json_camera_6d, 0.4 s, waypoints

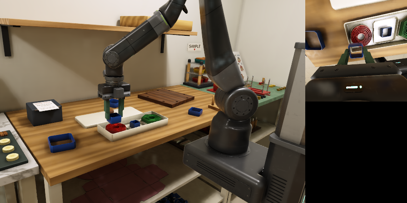R -147 50 858, -6 95 30, 81 -12 57, 44. Base. Camera 1270, 6 -95 -30
{"arm": {"position": [-0.147, 0.050, 0.858], "rotation": [-0.581, -0.277, 0.765, 0.811, -0.125, 0.571], "gripper": 0.044}, "base": [0.000, 0.000, 0.000]}

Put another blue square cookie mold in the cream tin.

{"arm": {"position": [-0.074, 0.035, 0.957], "rotation": [-0.661, -0.268, 0.701, 0.748, -0.154, 0.646], "gripper": 0.040}, "base": [0.000, 0.000, 0.000]}
